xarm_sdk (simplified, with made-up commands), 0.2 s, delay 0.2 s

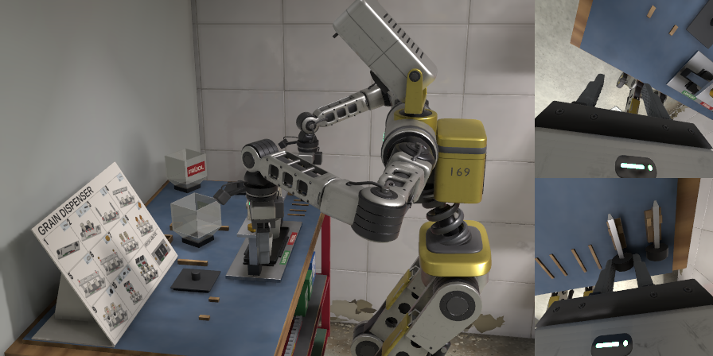R 364 -403 824, 0 3 -100, -1 -100 -3, 32. L 345 369 977, 1 0 -100, 29 -96 0, 66. Base. Camera 54 1654 1628, 20 -92 -35, -98 -20 -3
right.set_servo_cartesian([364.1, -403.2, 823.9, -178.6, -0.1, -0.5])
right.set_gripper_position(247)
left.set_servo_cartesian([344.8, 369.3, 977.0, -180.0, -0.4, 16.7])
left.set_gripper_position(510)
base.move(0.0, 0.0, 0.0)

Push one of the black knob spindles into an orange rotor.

right.set_servo_cartesian([359.9, -365.4, 874.7, -179.9, 0.1, -0.5])
right.set_gripper_position(0)
left.set_servo_cartesian([344.5, 369.2, 976.7, -180.0, -0.4, 16.7])
